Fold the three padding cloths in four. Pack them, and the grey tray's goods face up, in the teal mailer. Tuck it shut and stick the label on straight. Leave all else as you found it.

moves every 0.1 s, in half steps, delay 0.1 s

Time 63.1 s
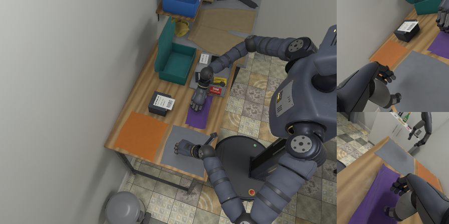C562 R545798413500600500468500405042t515519624i521575625m504575625r487576622l472577609e615732478 L519779334500600500582500443036t515479625i521428625m504428625r488428622l472426609e569711247

R500512500 L496504483
hold
L500500500
hold
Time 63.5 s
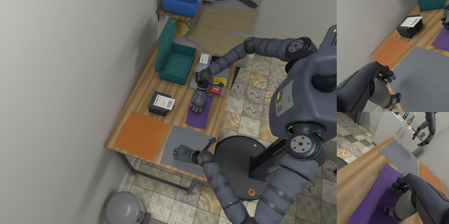C562 R545800413500600500470500405042t515519624i521575625m504575625r487576622l472577609e614733477 L519780331500600500583500444036t515479625i521428625m504428625r488428622l472426609e570710246

R500500500
R500504500
R500506500
R500508500
R500508500
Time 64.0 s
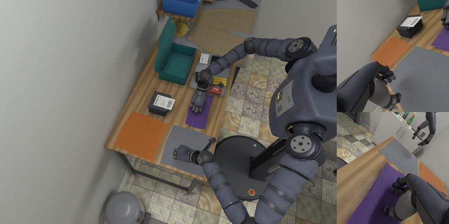C562 R545801413500600500470500405042t515519624i521575625m504575625r487576622l472577609e614733477 L519780331500600500583500444036t515479625i521428625m504428625r488428622l472426609e570710246

R500508500
R500508500
R501512502
hold
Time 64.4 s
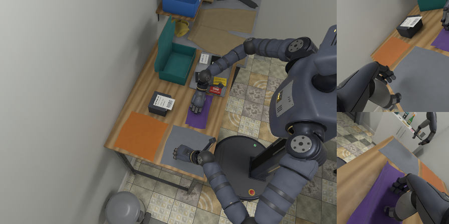C562 R545802413500600500470500405042t515518624i521574625m504574625r487576622l472577609e614734477 L519779331500600500583500444036t515479625i521428625m504428625r488428622l472426609e570710246

R501510502
Rt500501500i500501500
Rm500501501
Rm500502501
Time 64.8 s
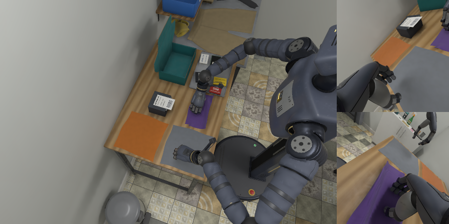C562 R545802413500600500470500405042t515518624i521574625m504574625r487576622l472577609e614734477 L519780331500600500583500444036t515479625i521428625m504428625r488428622l472426609e570710246

Rt500505500i500497501m500497501r500496500l500496500
Ri500496500m500496500r500495500l500495500
Rt500505500i500495500m500495500r500495500l500495500
Rt500505500i500494500m500495500r500495500l500495500
R503508503m500495500r500495500l500495500
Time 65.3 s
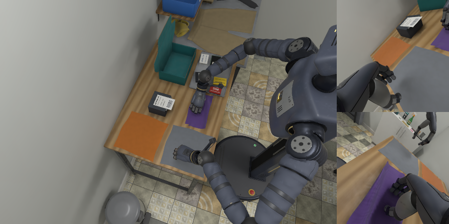C562 R545801413500600500470500405034t515521625i521570625m504569625r487570622l472571609e614734477 L519780331500600500583500444036t515479625i521428625m504428625r488428622l472426609e570710246

Rt500505500i500495500m500495500r500495500l500495500
Rt500506500i500494500m500495500r500495500l500495500
Rt500506500i500494500m500495500r500495500l500495500
Rt500506500i500494500m500495500r500495500l501495500
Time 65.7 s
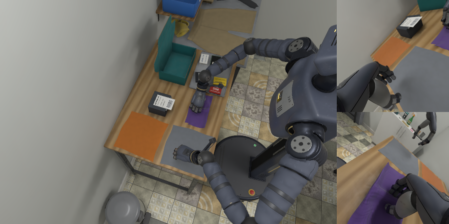C562 R545801413500600500470500405023t515526625i521564626m504563625r487563622l472565609e614734477 L519780331500600500583500444036t515479625i521428625m504428625r488428622l472426609e570710246

Rt500506500i500494500m500495500r500495500l501495500
Rt500507500i500494500m500495500r500495500l500495500
Rt500507500i500493500m500495500r500495500l500495500
Rt500508499i500493499m500494499r500495500l500495500
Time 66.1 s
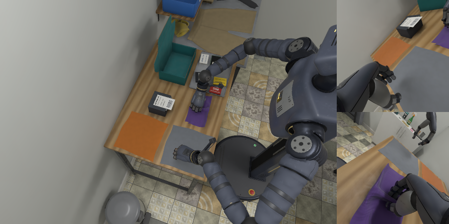C562 R545801413500600500470500405012t514531626i521557627m504557626r487556622l472558609e614734477 L519779331500600500583500444036t515479625i521428625m504428625r488428622l472426609e570710246

Rt500503499i500492499m500494500r500495500l500495500
Ri500496499m500494500r500494500l500495500
Rt501503499m500493499r500494500l500495500
Rm500494499r500495500l500495500
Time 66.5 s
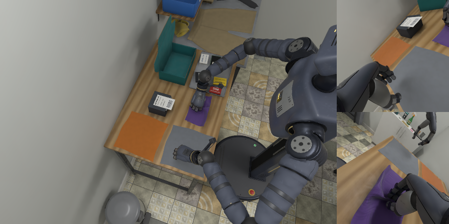C562 R545801413500600500470500405005t514532625i521553626m504551626r487550622l472552609e614734477 L519780331500600500583500444036t515479625i521428625m504428625r488428622l472426609e570710246

Rt501510498i499495499m500499499
R503508503t503522493i499488496m501497497
Rt504532486i498482492m501493495
R501508502t505532485i498482492
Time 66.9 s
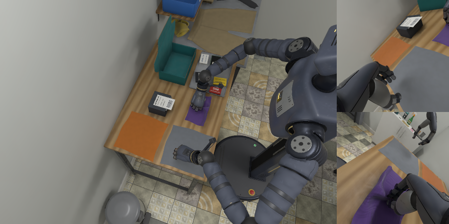C562 R545802413500600500470500405000t515536624i522550625m505550625r487547622l472549609e614734477 L519780331500600500583500444036t515479625i521428625m504428625r488428622l472426609e570710246

Ri497483492m500491496
L500500500
R503510500t504532485i497483492m501490496
hold
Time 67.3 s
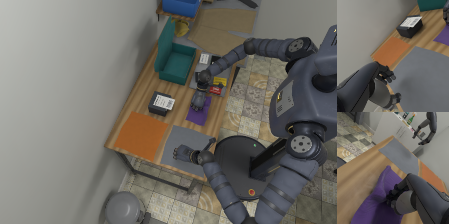C562 R545802413500600500470500405000t515536624i522549625m504549625r487547622l472549609e614734477 L519779331500600500583500444036t515479625i521428625m504428625r488428622l472426609e570710246

Rt504533485
hold
R503508503i498482491
Rm499490495
R503510500
hold
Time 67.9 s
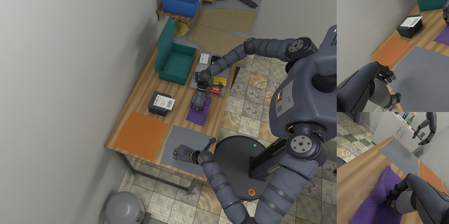C562 R545802413499600500470500405000t515537624i522549625m503549625r487547622l472549609e614734477 L519779331500600500583500444036t515479625i521428625m504428625r488428622l472426609e570710246

hold
R501508502
hold
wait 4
R500498500
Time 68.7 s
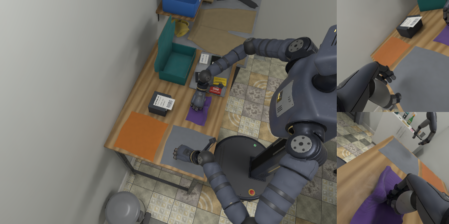C562 R545802413500600500470500405000t515537624i522549625m503549625r487547622l472549609e614734477 L519779331500600500583500444036t515479625i521428625m504428625r488428622l472426609e570710246

R501496502
R501486502t504533484
R501476502
R500470500
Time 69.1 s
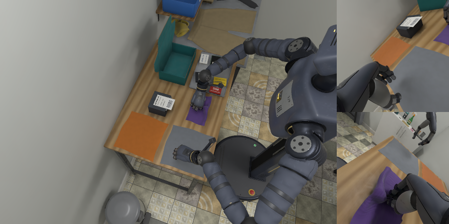C562 R545799413500600500470500405000t515538624i522549625m503549625r487547622l472549609e614733478 L519780331500600500583500444036t515479625i521428625m504428625r488428622l472426609e570710246

R500470500
R500470500499498498500
R500472500
R500478500
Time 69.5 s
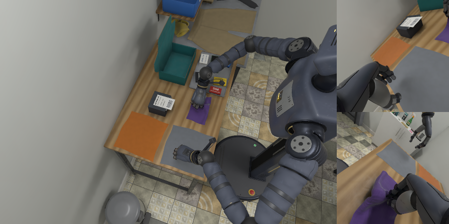C562 R545793413500600500471500404000t515538624i522549625m503549625r487547622l472549609e614730479 L519780331500600500583500444036t515479625i521428625m504428625r488428622l472426609e570710246

R500484500
R500490500
hold
hold
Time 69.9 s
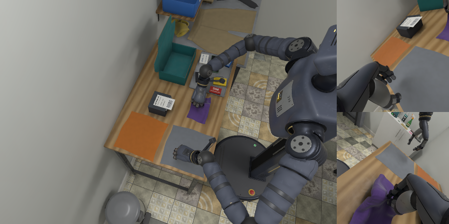C562 R545790413501600500471500404000t515538624i522549625m503549625r487547622l472549609e614730480 L519780331500600500583500444036t515479625i521428625m504428625r488428622l472426609e570710246

hold
R500492500
R500482500
R500472500
R500466500
